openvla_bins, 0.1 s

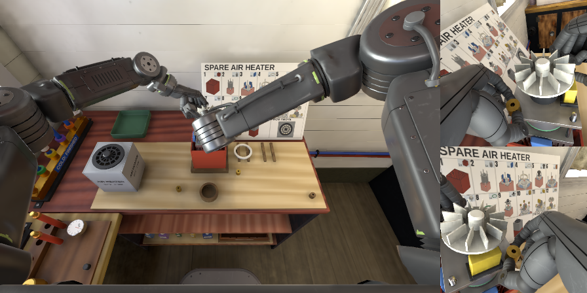R -3 -46 571, -31 26 91, 74 -54 41, 6, tips 15 25 90, 16 51 92, 5 36 62, -8 34 55, -18 32 49. L -70 -96 609, 27 84 47, -83 45 -34, 6, tips 15 -26 90, 15 -51 91, 6 -36 62, -8 -34 55, -18 -33 49. Base. Head 0 53. Camera 1432, 0 -60 -80

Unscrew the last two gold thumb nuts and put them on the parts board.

127 128 128 128 119 115 0 129 131 125 129 126 125 128 128 128 128 128 128 128 128 128 128 128 128 128 117 114 0 128 125 126 129 130 126 128 128 128 128 128 128 128 128 127 128 128 128 128 128
